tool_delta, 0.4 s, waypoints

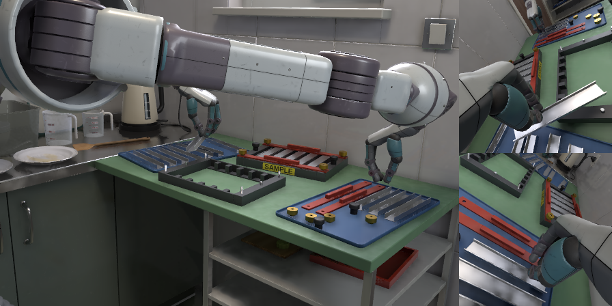R 432 413 1277, 4 100 -4, -70 6 71, 7, tips 21 44 153, 30 72 155, 6 72 155. L -73 366 1563, 9 100 -3, -97 9 21, 0, tips 21 -49 153, 29 -65 155, 6 -66 154. Base. Camera 477, 1 27 96, 100 -2 0

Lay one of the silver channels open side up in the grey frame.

R500500500500500500501t500499501i500500501m500500500 L595477512507502549500t502484494i500510495m500505497 B500500500
